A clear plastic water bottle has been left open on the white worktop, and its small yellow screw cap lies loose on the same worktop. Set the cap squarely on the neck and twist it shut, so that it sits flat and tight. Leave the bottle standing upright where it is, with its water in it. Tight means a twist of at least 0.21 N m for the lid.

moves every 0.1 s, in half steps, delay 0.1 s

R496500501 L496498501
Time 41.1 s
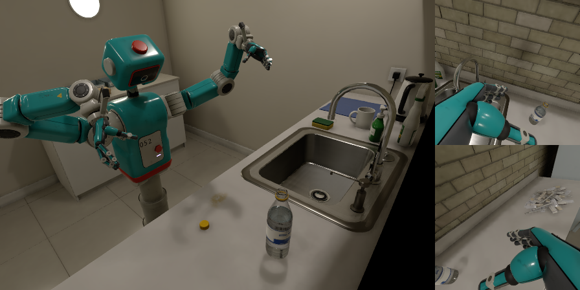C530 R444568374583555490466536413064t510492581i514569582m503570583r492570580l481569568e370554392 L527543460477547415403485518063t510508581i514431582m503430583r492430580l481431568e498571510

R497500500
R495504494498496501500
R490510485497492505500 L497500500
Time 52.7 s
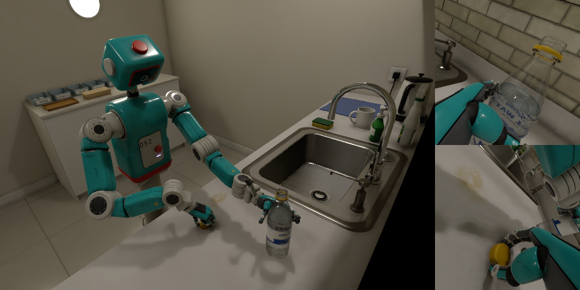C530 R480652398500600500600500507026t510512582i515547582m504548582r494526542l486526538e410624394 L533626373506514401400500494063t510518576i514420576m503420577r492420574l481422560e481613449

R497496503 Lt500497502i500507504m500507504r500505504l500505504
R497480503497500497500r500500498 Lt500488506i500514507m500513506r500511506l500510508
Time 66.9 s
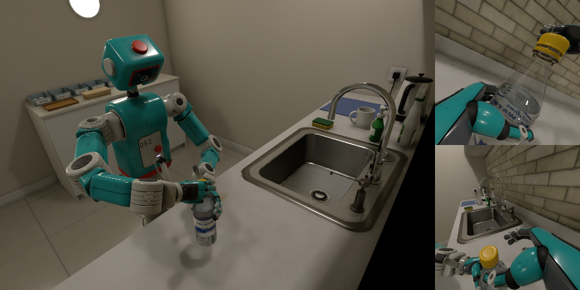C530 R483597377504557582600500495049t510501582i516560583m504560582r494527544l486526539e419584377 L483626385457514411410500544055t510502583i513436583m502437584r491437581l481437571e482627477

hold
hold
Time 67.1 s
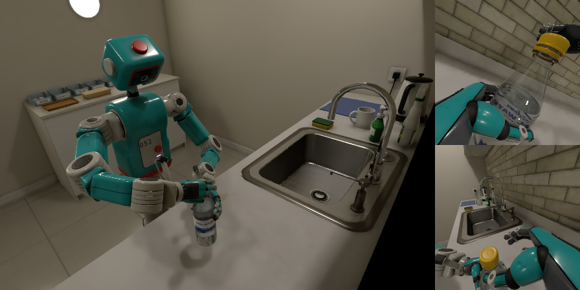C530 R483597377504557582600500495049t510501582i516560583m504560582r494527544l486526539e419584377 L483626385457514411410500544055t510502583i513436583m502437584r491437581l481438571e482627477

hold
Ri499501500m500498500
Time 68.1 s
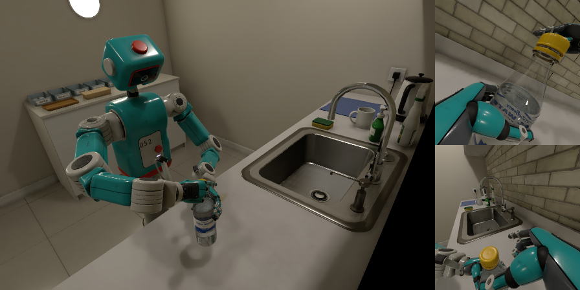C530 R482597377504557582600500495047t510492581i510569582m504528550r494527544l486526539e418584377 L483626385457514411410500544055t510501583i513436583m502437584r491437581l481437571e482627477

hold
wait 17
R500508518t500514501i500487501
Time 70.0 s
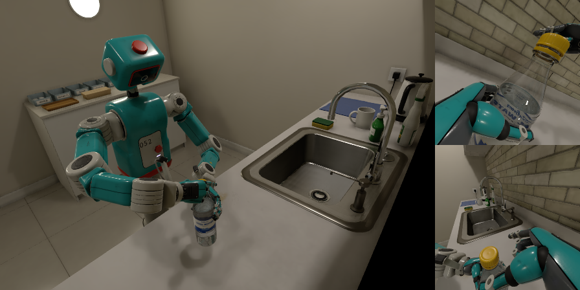C530 R482597377504557582600500495047t510492581i510569582m504529549r494527544l486526539e418584377 L483626385457514411410500544055t510501583i513436583m502437584r491437581l481437571e482627477

R502516530t500515501i500485501
R502520533t500514500i500487500
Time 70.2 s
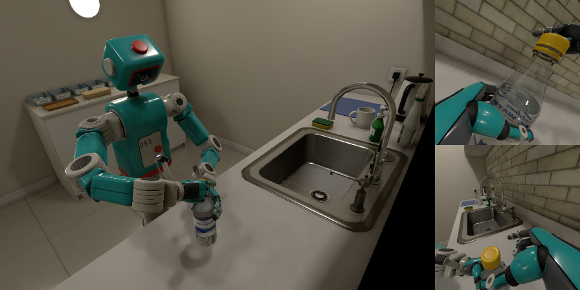C530 R483599380504557582600500495032t510502582i510559583m504529549r494527544l486526539e417585376 L483626385457514411410500544055t510501583i513436583m502437584r491437581l481437571e482627477

R500518531t500509500i500489500
R498514525t500508500i500488500
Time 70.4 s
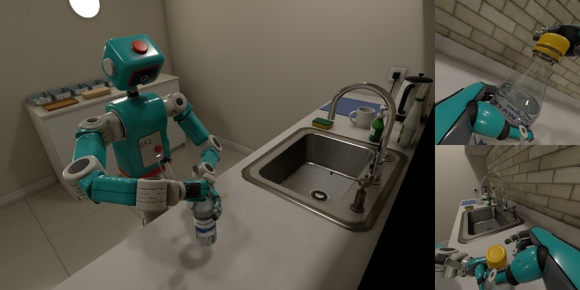C530 R483601383504557582600500495023t510508582i510553583m504529549r494527544l486526539e415587376 L483626385457514411410500544055t510501583i513436583m502437584r491436581l481437571e482627477

R498508520t500508500i500490500
Rt500507500i500499500
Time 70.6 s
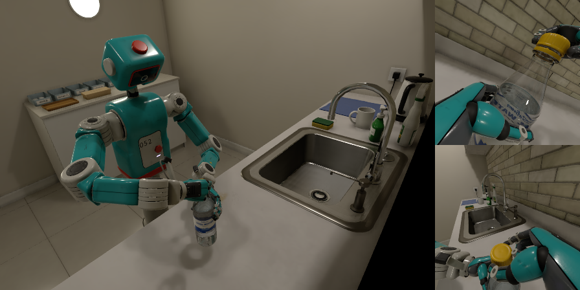C530 R483602384504557582600500495018t510511582i510548583m504529548r494527544l486526539e414588376 L482626385457514411410500544055t509502583i513436583m502437584r491436581l481437571e482627477

Rt501512497i502484495r500500499l500500499 Lt502453490i501524500r501509501l499501500
Rt502527490i505470485m500500498r500500498l500500498
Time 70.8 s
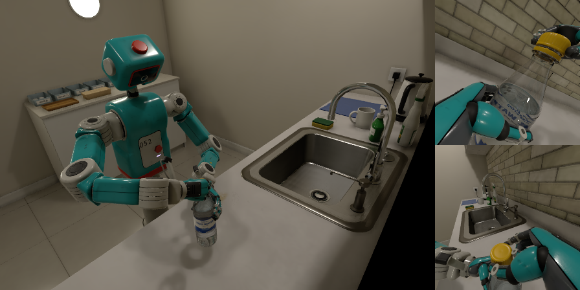C530 R483602385504557582600500495017t510512582i510548583m504529548r494527544l486526539e414588376 L483626385457514411410500544055t508501583i513436583m502437584r491436581l481437571e482627477

Rt504537480i507462474l501500498
Ri507464475m500500498r500500498
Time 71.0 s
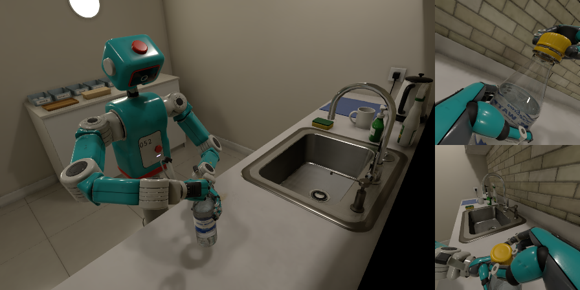C530 R483602385504557582600500495016t511512582i510546582m504529547r494527542l486526538e414588376 L483626385457514411410500544055t508502583i514436583m502437584r492436581l481437571e482627477

Rt505539478i508463474m500500498r500500498l501500498
Rt504538478
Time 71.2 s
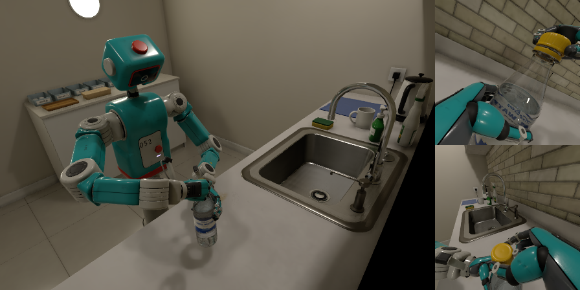C530 R483602385504557582600500495015t511514582i511547582m504529546r494527541l486526537e414588376 L483626385457514411410500544055t509501583i514436583m503437584r492436581l481437571e482627477

Rt504536479m500500498r500500498
Rt504535480i509460473m500500498l500500498
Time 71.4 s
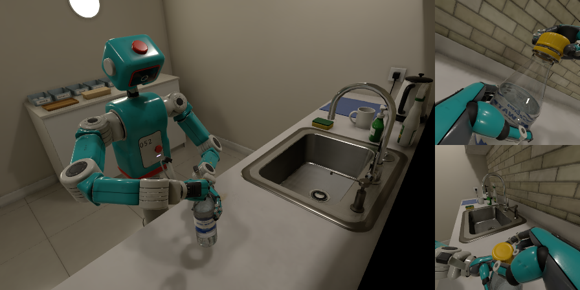C530 R483602385504557582600500495014t511515581i510549582m504529544r494527540l486526536e414588376 L483626385457514411410500544055t509501583i513436583m502437584r492436581l481437571e482627477

R498500504500504500500
R497500503500526500500m500500498r500500498
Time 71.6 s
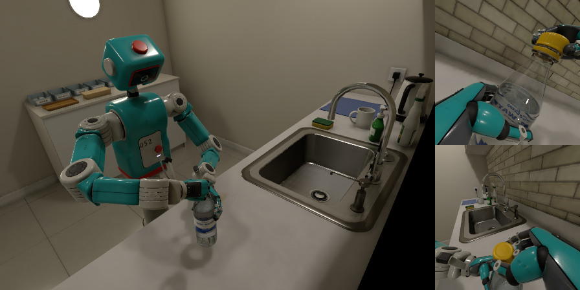C530 R483602385504557582600500495014t511516581i510549582m504529543r494527539l486526535e414588376 L483626385457514411410500544055t509501583i513435583m502437584r492436581l481437571e482627477

R495500504498550501500
R493500504498562501500e434480491
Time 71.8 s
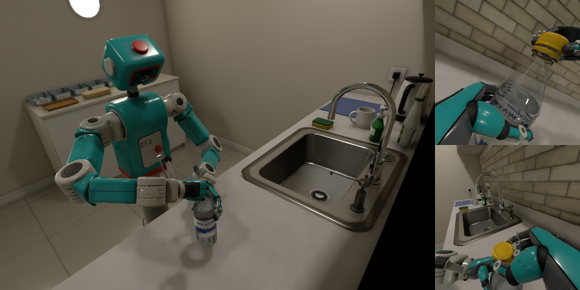C530 R483602385518558580597501478014t511516581i510549582m504529542r494527538l486526534e408588374 L483626385457514411410500544055t509501583i513435583m502436584r491436581l480437571e482627477

R494500505500564500500
R495500504499556498500
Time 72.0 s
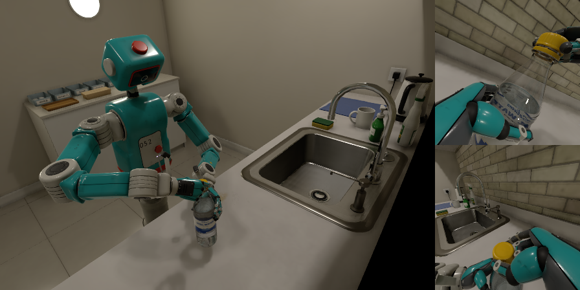C530 R483602385535558573590501456014t511516581i510549582m504529542r494527538l486526534e401584373 L483626385457514411410500544055t509501583i513435583m502436584r491436581l480437571e482627477

R498500504499548498500
R498500507500542500500 Lt503454490i500526500m500512499r500508501l500501500
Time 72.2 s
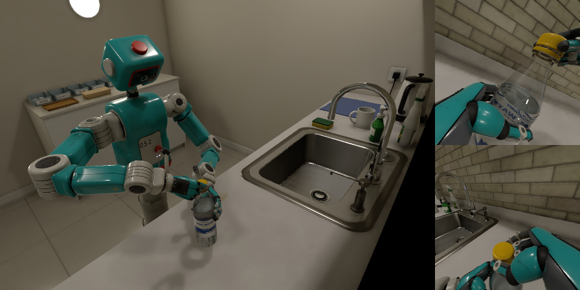C530 R483602385545558568583500445014t511516581i510549582m504529542r494527538l486526534e399582373 L483626385457514411410500544055t509501583i513435583m502436584r491436581l480437571e482627477

R497502508501542502500e493492501 Le500498497
R497502508500544500500
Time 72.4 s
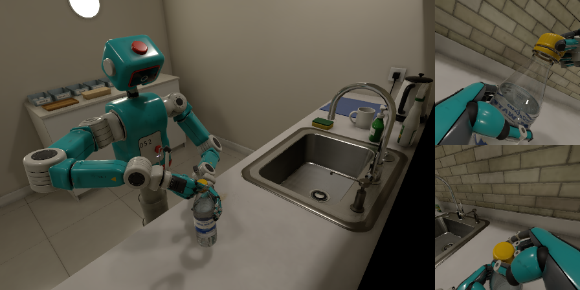C530 R483602385554558561574500433014t510516581i510549582m504529542r494527538l486526534e397578374 L483626385456514411410500544055t509501583i513435583m502437584r491436581l481437570e482627477

R498500504500550500500t504533482i508458472r499501499l500501500
R500500503499554498500
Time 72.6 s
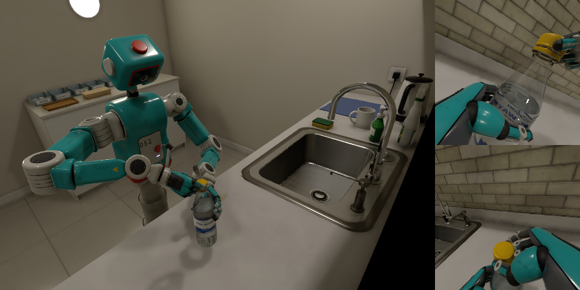C530 R483602385563558552563501422013t509516581i511550582m504529542r494527538l486526534e396579374 L482626385456514411410500544055t509501583i513435583m502437584r491436582l481437570e482627477

R500500503499556498500
R500500503499556498500
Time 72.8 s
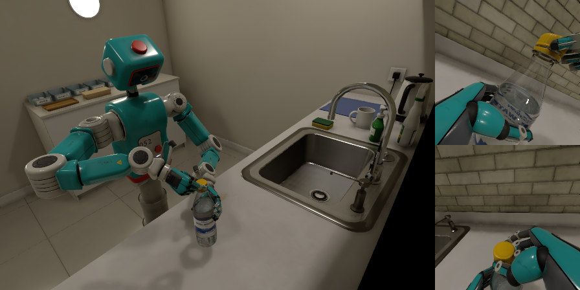C530 R483602385573558536543500410014t508517581i511550582m504530542r493528537l486527534e398583373 L482626385456514411410500545055t509501583i513435583m502437584r491436582l481437570e482627477

R500500503499558498500e550502500
R501500504499558498500
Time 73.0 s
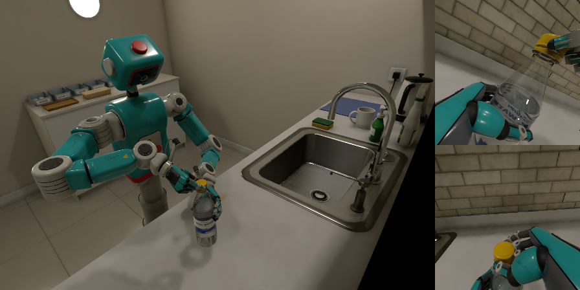C530 R483602385578558525530501405013t507517581i512550583m504530542r493528537l486527534e400583373 L482626385456514411411500545055t509501583i513435583m502437584r491436582l481437570e482627477

R501500504499558498500t508532482i507457470r500501500l500501499
R501500504497556500500
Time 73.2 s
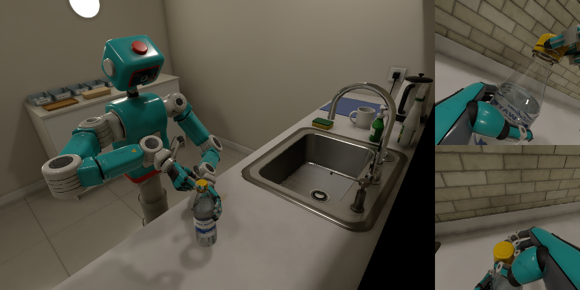C530 R483602385581557509511501401013t506517581i511551583m504529542r493528537l486527534e406583374 L483626385456514411411500545055t509501583i513435583m502437584r491436582l481437570e483627477

R500500503497544500500
Rt510532482i508458471
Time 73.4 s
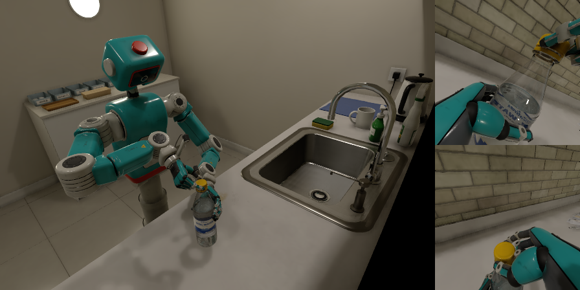C530 R483602385582557492491500400014t506516581i512549583m504530542r493528537l486528533e415584376 L483626385456514411411500545055t509501583i513435583m502437584r491436582l481437570e483627477

hold
Rt511533481
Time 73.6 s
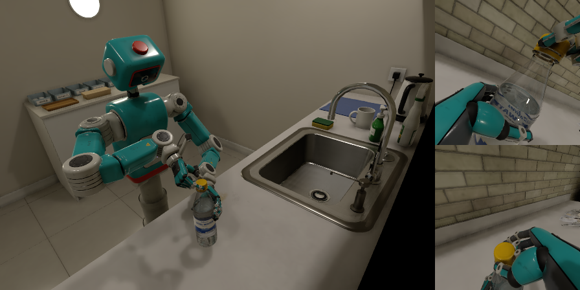C530 R483602385582557491489500401014t506516581i512549583m504530542r493528537l486528533e416584376 L483626385455514412411500545055t509501583i513435583m502437584r491436582l481437570e483627477

R497500500t511532483i507460472
Rt506517495i502475491m500499500 L500496503
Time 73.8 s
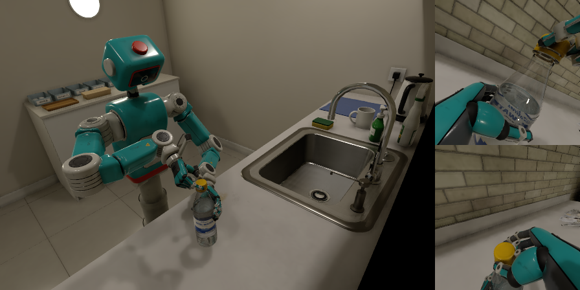C530 R483602385582557491489500401014t507516581i512549583m504531542r493528537l486528533e416584376 L482626385455514412411500545055t509501583i513436583m502437584r491436582l481437570e483627477

Rt499500500i500501500m500500501
R496496501500498500500t499498500i500503500m500500501
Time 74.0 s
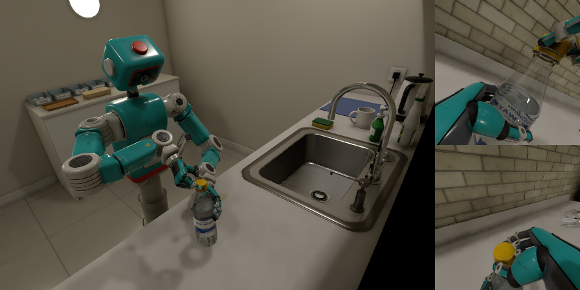C530 R483602385581557490488500401015t507514581i511547583m504530541r493528537l486528533e416584376 L482626385455514412411500545055t508501583i513436583m502437584r491436582l481437570e483627477

R489492502500488500500t500497500i501506500
R480484498500474500500t502487500i500512500m500499502r500499502l500499501 Lt505454490m500511499
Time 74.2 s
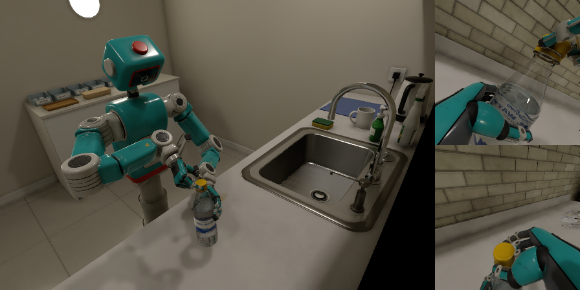C530 R483602385582557492490500400018t506513581i512551583m504530542r493528537l486528533e415584376 L483626385456514411410500544055t508501583i513436583m502437584r491436582l481437570e483627477

R473476497500462500500t503481500i499519498m500499504l500499502 L497496503
R471472494500456500500t503486500i498512499m500499505r500498503l500499504
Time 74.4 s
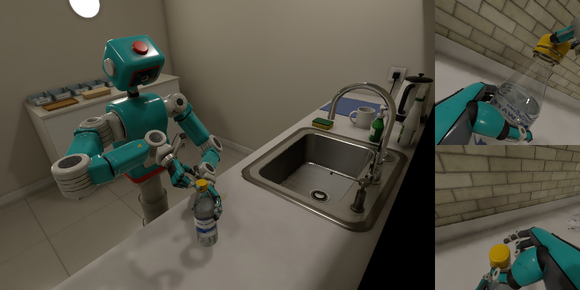C530 R481600384582558501501500400028t507507581i512558583m504530543r493528538l485527534e411583375 L483626385456514411410500544055t509501583i513436583m502437584r491436582l481437570e482627477

R471472488500452500500t502494501i498503500r500499504l501499504e419484501
R479478491499464498500m500500503r500500503l500500501e440486504
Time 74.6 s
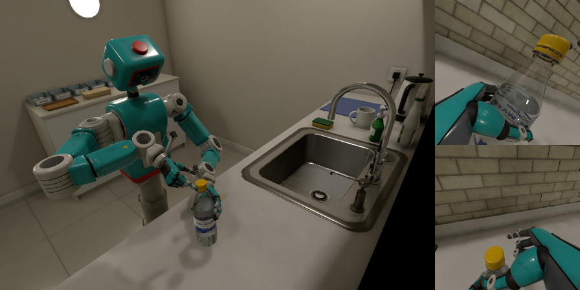C530 R477597383580558519522501403042t509496581i510567582m504529547r493526541l486526537e397581373 L482625385457514411410500544055t509501583i513436583m502437584r491436582l481437570e482627477

R490488498499482498500r500500503l500500501
Rt501501500i500499500l500500501
